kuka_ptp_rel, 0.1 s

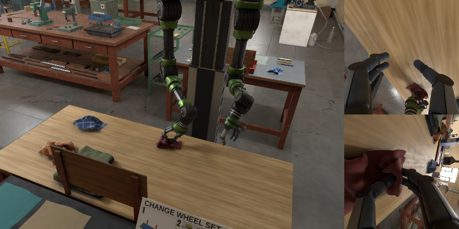R joints -44 -2 79 -13 -82 116, 379 -113 847, 28 -76 -59, 21 -55 81, 4, tips 0 -19 142, 12 3 147, -12 2 146. L joints 18 -14 117 29 -76 132, 416 275 973, 0 0 -100, 87 -50 0, 52, tips 0 35 145, 12 -34 146, -12 -35 146. Torso joints 788. Base. Camera 1589 392 1832, -79 -30 -53, -37 93 3

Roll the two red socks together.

R: PTP_REL {A1 1.24, A2 -1.01, A3 2.17, A4 2.70, A5 0.73, A6 -1.70}
R: GRIP(0.0)
R: SET_thumb({thumb_x 0.0, thumb_y -13.0, thumb_z 7.0})
R: SET_index({index_x 0.0, index_y 19.0, index_z 8.0})
R: SET_middle({middle_x 0.0, middle_y 19.0, middle_z 8.0})
L: GRIP(52.1)
